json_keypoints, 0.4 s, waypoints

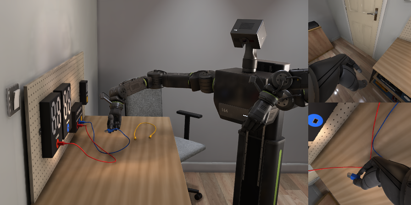R 560 -361 146, 58 77 -26, -1 -32 -95, 1, tips 14 30 105, 13 50 106, 6 38 54, -9 35 48, -19 35 43. L 419 233 281, 1 -55 -84, -87 -41 26, 13, tips 12 -21 104, 13 -57 105, 6 -36 62, -8 -34 55, -18 -32 50. Base. Camera 1430 887 654, -65 -72 -24, -75 67 3
{"right": {"points": [489.5, -452.7, 178.0, 559.6, -357.2, 156.3, 559.5, -364.0, 136.2], "thumb": [14.0, 30.1, 104.6], "index": [13.0, 50.3, 105.5], "middle": [5.6, 37.6, 53.7], "ring": [-8.6, 35.4, 47.6], "little": [-18.5, 34.8, 43.2]}, "left": {"points": [418.2, 298.9, 381.4, 404.9, 226.4, 285.4, 433.4, 239.7, 276.9], "thumb": [12.2, -21.4, 104.2], "index": [12.5, -57.1, 105.3], "middle": [5.7, -36.1, 62.3], "ring": [-8.4, -33.9, 55.3], "little": [-18.0, -32.3, 49.5]}, "base": [0.0, 0.0, 0.000]}

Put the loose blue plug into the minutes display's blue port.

{"right": {"points": [493.2, -460.6, 167.2, 590.8, -390.5, 159.7, 589.6, -393.9, 139.5], "thumb": [14.9, 39.0, 101.7], "index": [14.2, 40.9, 102.1], "middle": [5.6, 37.6, 52.7], "ring": [-9.0, 35.0, 48.1], "little": [-18.3, 34.9, 43.1]}, "left": {"points": [418.0, 299.1, 381.4, 404.9, 226.5, 285.3, 433.4, 240.0, 276.8], "thumb": [12.4, -21.8, 105.1], "index": [12.2, -56.7, 105.4], "ring": [-8.5, -34.7, 54.8], "little": [-17.6, -32.3, 49.0]}, "base": [0.0, -0.1, 0.000]}
